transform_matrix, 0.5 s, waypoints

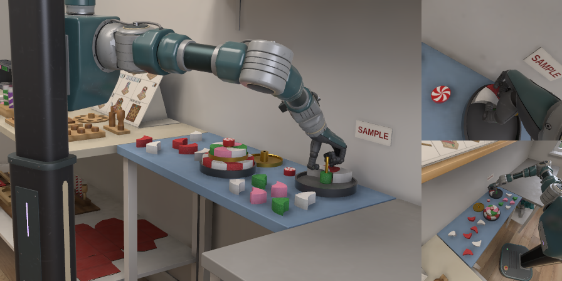R 438 -524 837, 4 3 -100, 86 -51 2, 22, tips 17 22 107, 16 74 107, 6 44 74, -10 40 64, -22 39 59. Base. Camera -1097 -1002 1307, 85 46 -24, 48 -87 3
matrix: 0.512 0.858 0.041 0.438 0.857 -0.514 0.034 -0.524 0.051 0.018 -0.999 0.837; gripper: 0.022; thumb: 0.017 0.022 0.107; index: 0.016 0.074 0.107; middle: 0.006 0.044 0.074; ring: -0.010 0.040 0.064; little: -0.022 0.039 0.059
base: 0.000 0.000 0.000

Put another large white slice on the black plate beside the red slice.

matrix: 0.473 0.880 0.040 0.441 0.880 -0.474 0.037 -0.513 0.051 0.018 -0.999 0.854; gripper: 0.024; thumb: 0.016 0.020 0.107; index: 0.016 0.075 0.108; ring: -0.010 0.040 0.066; little: -0.021 0.040 0.059
